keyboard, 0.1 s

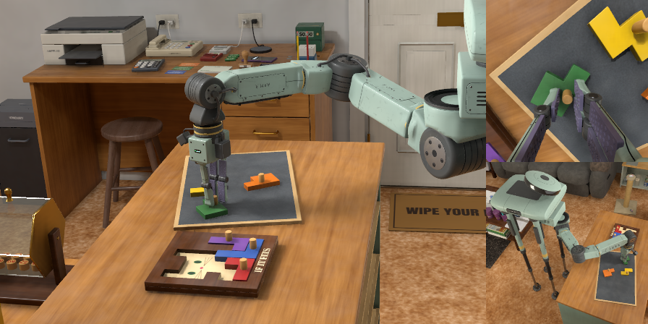R -107 715 1648, 0 100 0, 58 0 81, 20. Base. Camera 757, -2 36 93, 100 6 0

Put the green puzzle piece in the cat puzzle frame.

> x20
